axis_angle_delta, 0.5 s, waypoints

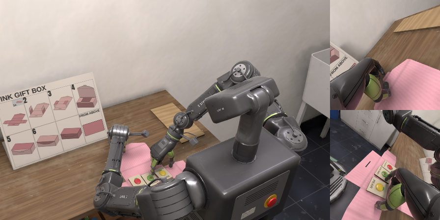R 423 -12 25, -3 -2 -100, 2 100 -2, 46, tips 15 5 124, 15 88 126, 6 44 74, -10 40 66, -22 39 60. L 630 54 13, 11 -6 -99, -89 45 -13, 11, tips 16 -28 107, 18 -64 107, 7 -44 74, -10 -40 66, -21 -39 60. Base. Camera -503 638 1166, 66 -46 -60, -54 -84 5

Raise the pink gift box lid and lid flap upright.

right position: -0.1 -0.3 -0.8; rotation: -1.00 0.05 -0.07 1.6; gripper: 4.4; thumb: 0.0 -0.1 0.0; index: 0.0 -0.3 0.0; middle: 0.0 0.0 0.0; ring: 0.0 0.0 0.0; little: 0.1 0.0 0.0
left position: -0.1 0.0 3.2; rotation: 0.42 0.91 0.00 5.7; gripper: 0.9; thumb: 0.1 -0.2 0.0; index: 0.0 0.0 0.0; middle: 0.0 0.0 0.0; ring: 0.0 0.0 0.0; little: 0.0 0.0 -0.1
base: 0.0 0.0 0.0
